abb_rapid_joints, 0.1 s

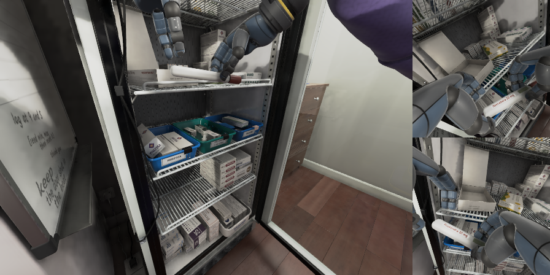R joints 50 65 -21 130 62 -80 74, 497 -281 1027, 16 46 -87, 96 -27 3, 15, tips 16 23 105, 26 53 107, 7 53 107. L joints 114 -9 -86 74 69 -72 77, 518 -189 1067, -2 -22 -98, -96 26 -3, 48, tips 16 -9 105, 26 -73 107, 7 -73 107. Torso joints 271. Camera 242 -56 1023, 74 -54 -40, -59 -81 0
T_ROB_R: MoveAbsJ [49.6,64.8,-20.6,130.5,62.3,-79.8,73.8], vmax, fine, tool0;
T_ROB_R: g_MoveTo 14.5;
T_ROB_R: Set_thumb [16.2,22.6,105.3];
T_ROB_R: Set_index [26.3,52.7,106.6];
T_ROB_R: Set_middle [7.2,52.7,106.6];
T_ROB_L: MoveAbsJ [113.5,-9.4,-85.6,74.3,69.2,-72.3,77.4], vmax, fine, tool0;
T_ROB_L: g_MoveTo 48.5;
T_ROB_L: Set_thumb [16.3,-8.6,105.5];
T_ROB_L: Set_index [26.3,-72.7,106.7];
T_ROB_L: Set_middle [7.2,-72.7,106.7];
Set_torso [271.0];

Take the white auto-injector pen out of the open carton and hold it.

T_ROB_R: g_MoveTo 0.2;
T_ROB_R: Set_thumb [21.1,53.9,92.2];
T_ROB_R: Set_index [26.3,30.6,94.6];
T_ROB_R: Set_middle [7.2,39.1,100.1];
T_ROB_L: MoveAbsJ [112.5,-10.3,-86.9,74.6,67.5,-72.1,78.9], vmax, fine, tool0;
T_ROB_L: g_MoveTo 40.4;
T_ROB_L: Set_thumb [16.3,-12.2,105.4];
T_ROB_L: Set_index [26.3,-67.9,106.7];
T_ROB_L: Set_middle [7.2,-67.9,106.7];
